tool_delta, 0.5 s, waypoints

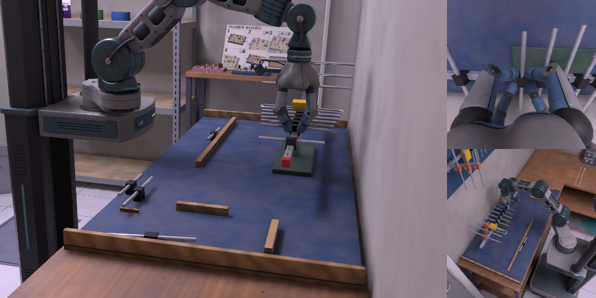R 190 308 1230, 1 100 0, 82 0 57, 24, tips 0 -20 158, 21 0 156, 0 23 158, -23 0 157. Base. Camera 445, 1 29 96, 100 -3 0

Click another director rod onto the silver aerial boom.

R499501500500501501523t500486500i511500501m500509500r491500501 B500500500
